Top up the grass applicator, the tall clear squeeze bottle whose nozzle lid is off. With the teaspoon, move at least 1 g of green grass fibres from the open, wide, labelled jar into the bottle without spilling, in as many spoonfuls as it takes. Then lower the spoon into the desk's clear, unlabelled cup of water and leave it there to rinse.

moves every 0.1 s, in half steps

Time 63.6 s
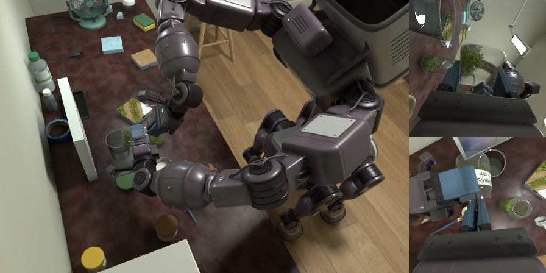C551 R471714423438578487480501598007e482649509 L459716423473501596496400500063e544674355

R504504502495500532500
R506500500495500527500
R506492500498500510500
R507484499503500486500
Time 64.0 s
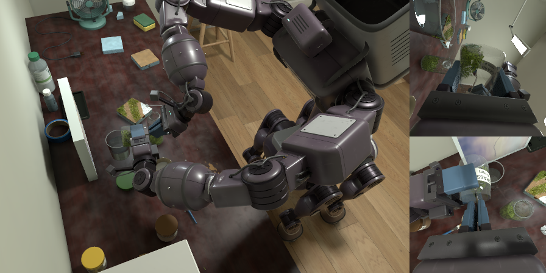C551 R472714423426565484480501598007e483649506 L459716423473501596496400500063e544675355

R507478502506500469500
R507478502505500465500
R516488502503500477500
R527500502500500500500
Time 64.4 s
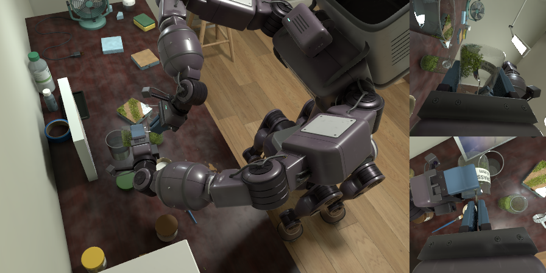C551 R473710423439578487480501598007e483646510 L459716423473501596496400500063e544674355

R538512505497500523500e505494479
R544518505495500532500
R547514505494500531500
R552508505495500521500
